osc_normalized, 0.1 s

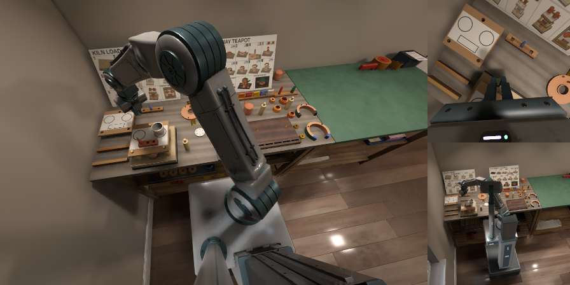R 516 415 993, 25 20 -95, 62 -78 0, 10. Base. Camera -10 139 1493, 51 -9 -86, -17 -99 0

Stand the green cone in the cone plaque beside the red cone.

[-0.144, -0.039, 0.073, 0.006, 0.003, 0.186, 0.89, 0.000, 0.000, 0.000]
